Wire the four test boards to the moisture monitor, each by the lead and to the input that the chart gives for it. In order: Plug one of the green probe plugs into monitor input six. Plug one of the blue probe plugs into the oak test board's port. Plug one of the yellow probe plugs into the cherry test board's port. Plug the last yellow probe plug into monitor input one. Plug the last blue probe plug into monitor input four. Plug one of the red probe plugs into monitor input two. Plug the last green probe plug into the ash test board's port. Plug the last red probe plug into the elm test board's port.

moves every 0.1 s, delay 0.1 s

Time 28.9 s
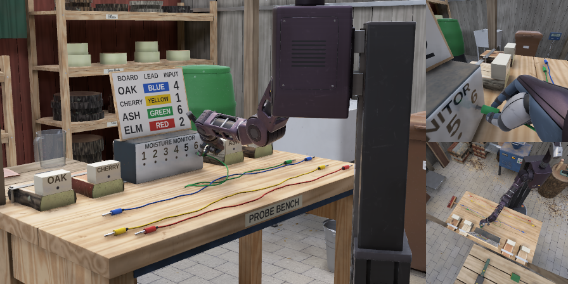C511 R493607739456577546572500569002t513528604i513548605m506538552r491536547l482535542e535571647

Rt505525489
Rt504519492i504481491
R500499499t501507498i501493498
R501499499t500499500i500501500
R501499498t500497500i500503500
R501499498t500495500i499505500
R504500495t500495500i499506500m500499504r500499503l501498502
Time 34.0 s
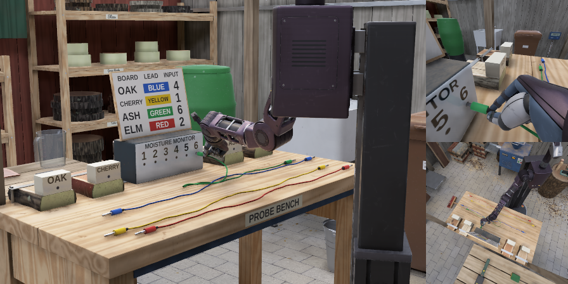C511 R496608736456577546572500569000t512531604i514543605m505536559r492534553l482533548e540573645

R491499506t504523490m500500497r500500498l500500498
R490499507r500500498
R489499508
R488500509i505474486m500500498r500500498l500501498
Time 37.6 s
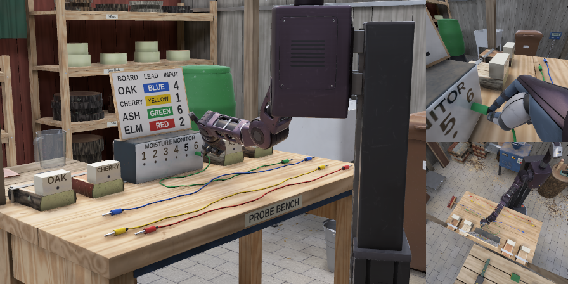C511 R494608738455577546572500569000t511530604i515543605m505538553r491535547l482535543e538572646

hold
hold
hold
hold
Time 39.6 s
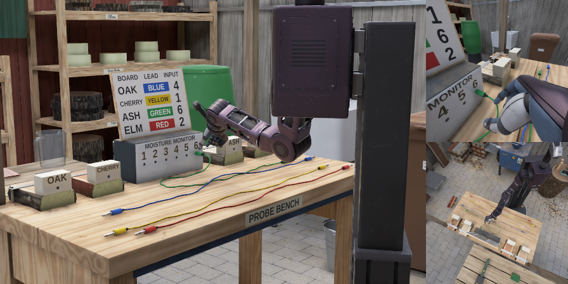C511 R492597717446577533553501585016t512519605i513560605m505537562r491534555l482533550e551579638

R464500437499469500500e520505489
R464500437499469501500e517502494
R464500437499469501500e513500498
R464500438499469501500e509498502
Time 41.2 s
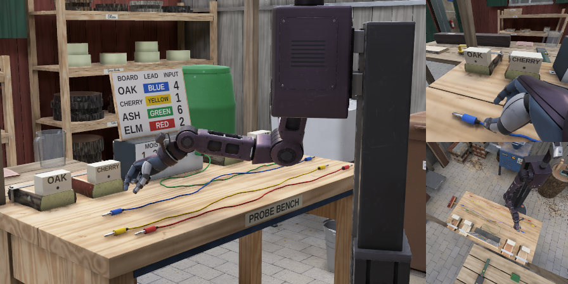C511 R444610633456577453430504572016t512520605i513560605m505537562r491534555l482533550e548581634

hold
hold
hold
R497502495
R494506491
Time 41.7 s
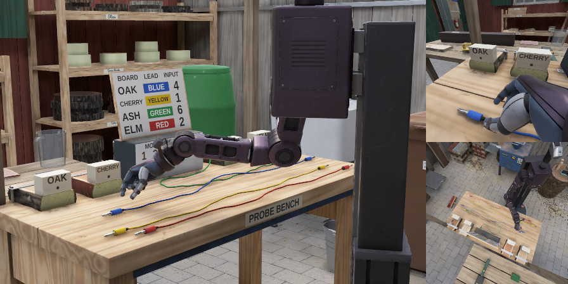C511 R443612631457576452429504570016t512520605i513560605m505537562r491534555l482533550e546582633

R490509487
R488512486
R488512487
R491512489
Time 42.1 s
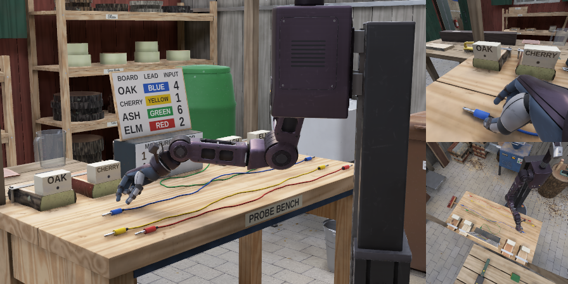C511 R439615627457576452429504570016t512520605i513560605m505537562r491534555l482533550e543583630

R495511493
R497509495
R499507498
R499505498
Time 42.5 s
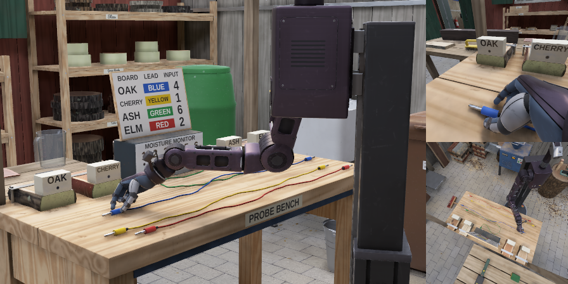C511 R437620624457576452429504570016t512520605i513560605m505537562r491534555l482533550e540583627

hold
hold
hold
Rt500506499i500496500
hold
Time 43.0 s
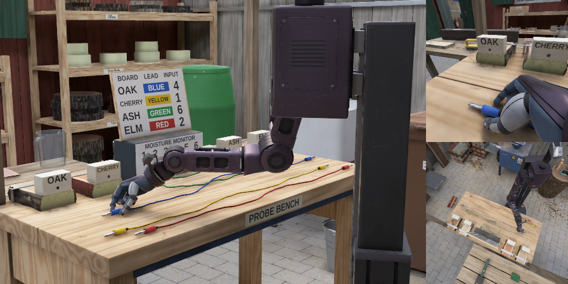C511 R436621624457576452429503570016t512520605i513559605m505537562r491534555l482533550e540584626

R500500499t500506500i500496500
Ri500495500
Rt500503500
Rt500505500i500495500
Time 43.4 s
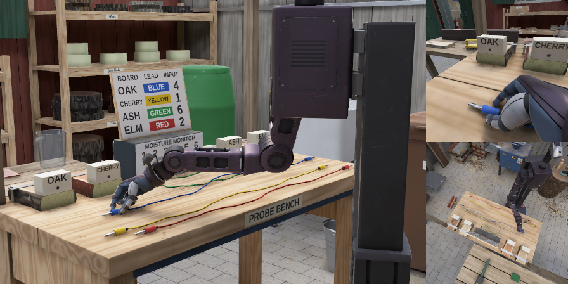C511 R436621624457576452429503570008t513526605i513556605m505537562r491534555l482533550e540584626

Rt500505500i500495500
Rt500505500i500495500
Rt501505498i501493498
Rt502515494i503484494m500500498r500500498l500500498
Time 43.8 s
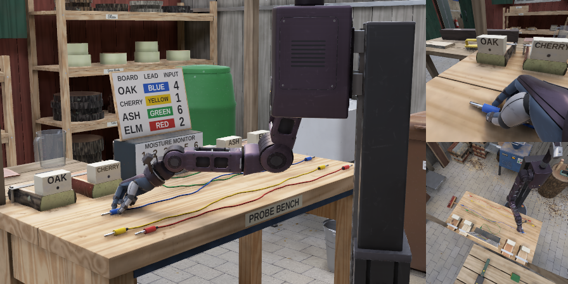C511 R436621624457576452429504570003t513529605i513552606m505537562r491534555l482533550e540584626

Rt502522490i504477489m500500497l501500498
Rt501515494i502486494r500500498
R500495499t501511496i501489496m500500497r500500498l501500498
R500490499499501500500r500500498
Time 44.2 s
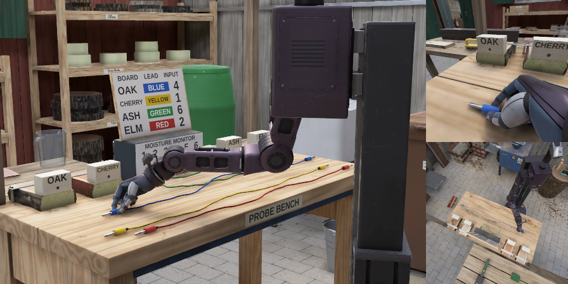C511 R436621624457576452429504570002t513530604i514551605m505537559r491534553l482533548e540584626

R498482498494506500500i501489496m500500497r500500498l500500498
R495478497488512500500r500500498l500500498
R492479496483517500500
R491484496480519500500m500500498r500500498l500501498e491503483
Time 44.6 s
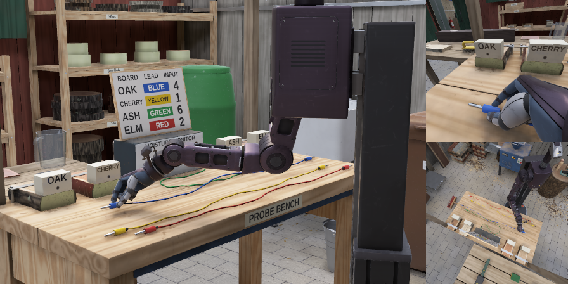C511 R436615624453573450434509575002t512530604i513551605m506537556r492534551l482533546e539584624

R490488496478521500500e491501490
R490490496478521499500e491499495
R490491496478521499500m500501498r500501499l500501498e491499496
R490492495478521499500e491499496
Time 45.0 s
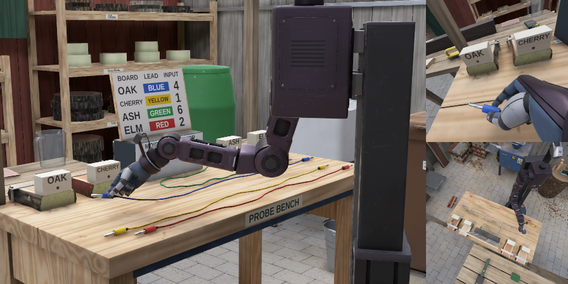C511 R431609623438556446458535584002t512530604i513551605m506537554r492534549l482534544e535585619

R490493495478522500500e491499496
R490494494477522500500e490498496
R490495495478521500500t502511496r500501499e489498496
R490496494478521499500e488497496
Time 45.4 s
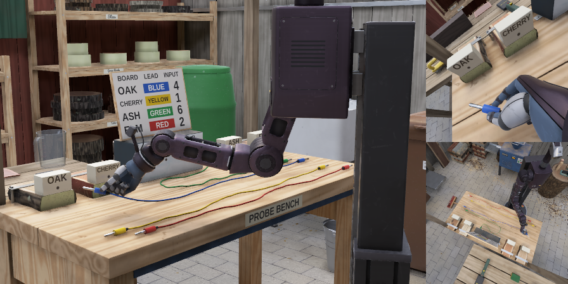C511 R427606621424543450479556580002t512530604i513551605m506538553r492535548l482535543e532584618

R489497494478521499500e488497496
R488497494477521499500e487496495
R488499494478521500500e486498488
R487499495478521500500
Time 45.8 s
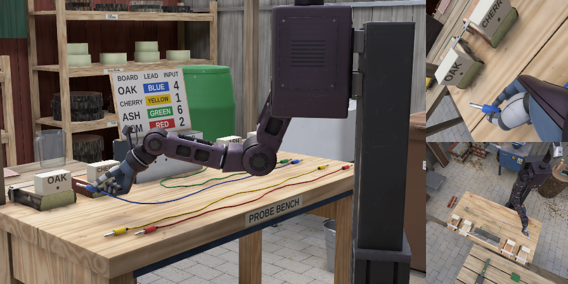C511 R422605620412530462500578563002t512530604i513551605m506538553r492536547l482535543e528583616

R484502498478521499500
R480504503478521499500
R477508510482518499500i502488496
R475510516486514500500t501514495i502486495
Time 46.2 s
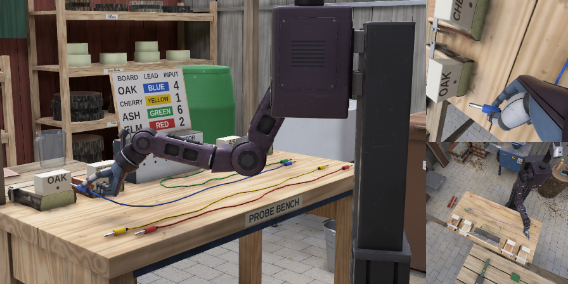C511 R415606621404521483515594532002t513530604i513551605m506538553r492536547l482535543e517580607

R479509517491509500500t502517494i503483493
R484507514495505500500t502519493i503481492
R492504507t503521491i504478490
R498501502500501500500t502514495i502485495r500501499
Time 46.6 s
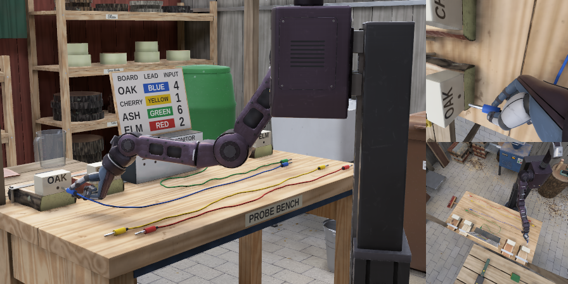C511 R407609627402519491517597519002t512530604i513551605m506538553r492536547l482535543e511577608

Rt502511496i502488496
R501499499
hold
R500499500
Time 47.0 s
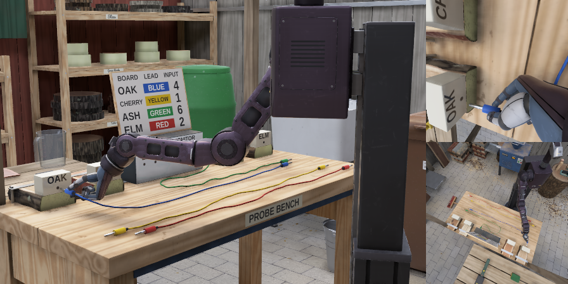C511 R407609628402519492518597519002t512530604i513551605m506538553r492536547l482535543e510576609

R499499502499501499500
R498499503499502499500
R497500504499502499500
R497500503499502499500
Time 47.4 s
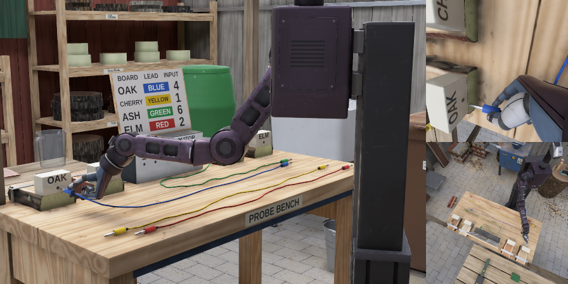C511 R406609629402520493519597518002t512530604i513551605m506538553r492536547l482535543e509575609

R497499504499502499500
R497499503
R496499503
R496499503
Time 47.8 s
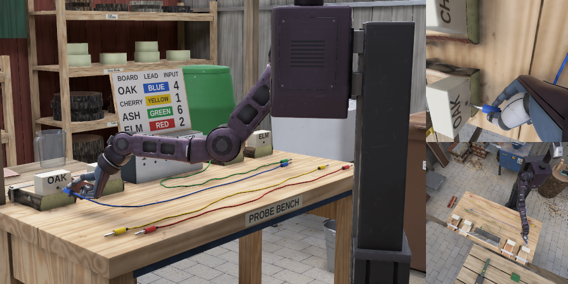C511 R405609631402521495520597516002t512530604i513551605m506538553r492536547l482535543e506573610

R496499504
R497500504
R496499503
R496498503
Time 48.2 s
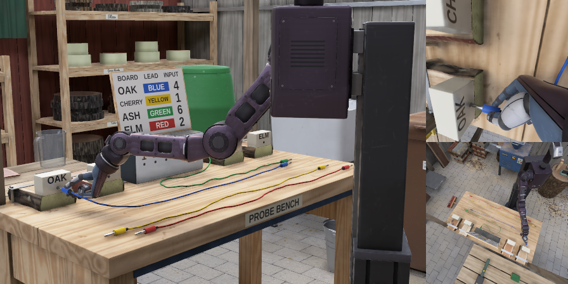C511 R403609632402521495520597516002t512530604i513551605m506538553r492536547l482535543e505572611

R496498503
R496499503
R496498503
R495498503t503514495i503485494
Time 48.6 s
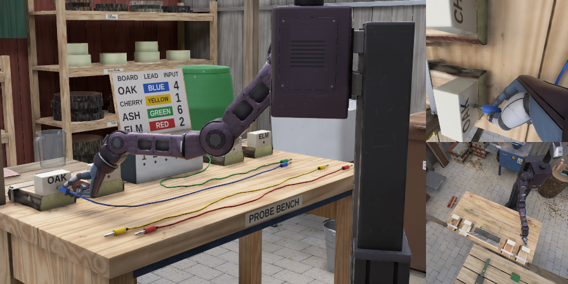C511 R402609634402521495520597516002t512530604i513551605m506538553r492536547l482535543e503570612

R495498504t503517494i503482493
Rt504519493i504480492
R497499502500500500500t504521491i504478490
Rt504524489i505475488
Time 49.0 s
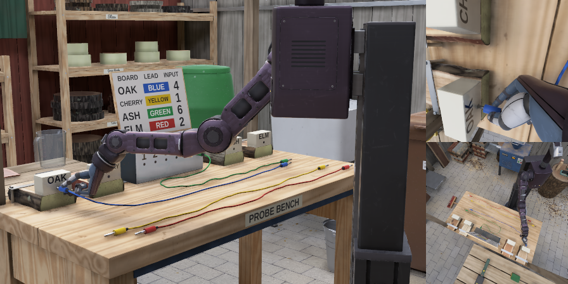C511 R401609635402521495520597516001t511531604i513551605m506538553r492536547l482535543e502569613

Rt505525489i505474488
hold
Rt505524489
R500499499t504517493i504481492m500500502r500499501l500500501
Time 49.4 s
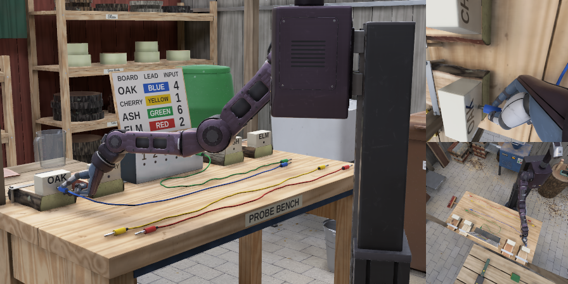C511 R400609635403522495521597516001t511531604i513551606m506538553r492536547l482535543e501569613

R501499499t502503498i501494497m500498504r500498505l500499503
R501499499t501493500i497503499m500498507r500499506l501498506
R501500497t501490501i492509501m500499506r500499507l500499504
R504500492t501489502i496509502m500500505
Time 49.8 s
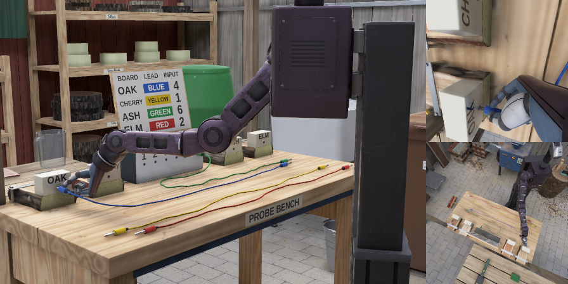C511 R401609635402521495520597516005t512527604i515553605m506536559r492535553l482533547e502569613

R507500489t500502501i497500501r500499503l500500503
R510501487i499495500e511509495
R509500488t500507500i501492500e510508496
R506500492t500506500i501496500
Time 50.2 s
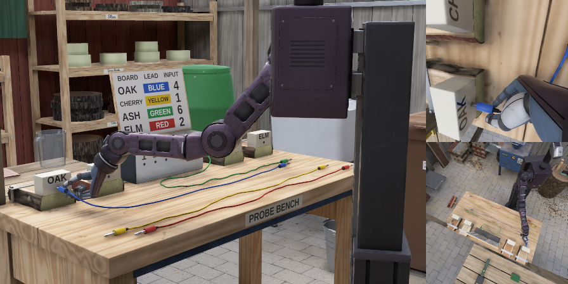C511 R403609632402522495521597516005t512527605i513553606m506536562r492534556l482533550e504571611

Rt500505500i500500499
Rt500505499i500501499
Rt500506500
R499499500
